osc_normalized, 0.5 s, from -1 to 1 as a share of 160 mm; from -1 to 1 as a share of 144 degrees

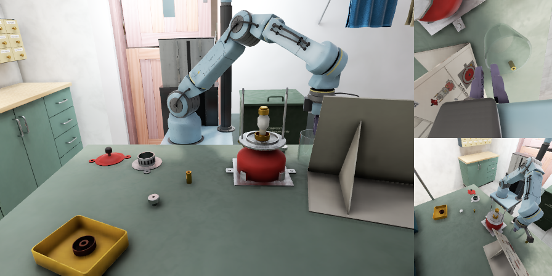R 448 444 120, 0 0 -100, -98 22 0, 13. Base. Camera 1184 180 405, -92 -7 -39, -6 100 -3

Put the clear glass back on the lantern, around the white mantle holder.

[0.001, -0.001, -0.044, 0.000, 0.000, 0.000, 0.64, 0.000, 0.000, 0.000]
